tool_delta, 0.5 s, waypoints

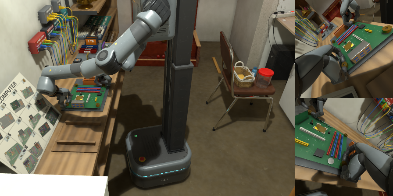R -269 841 1255, 0 100 1, -95 -1 31, 5, tips 14 31 107, 25 61 109, 6 45 63, -14 42 57. L -452 843 1071, -1 100 1, -14 1 -99, 6, tips 19 -31 106, 25 -62 109, 6 -45 63, -14 -42 56. Base. Camera 872, 0 60 80, 100 0 0

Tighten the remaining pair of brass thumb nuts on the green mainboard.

R498499500500500500499t500499500i500501500m500500500r500501500 L502501500500500500499t500501500i500499500m500500500r500500500 B500500500
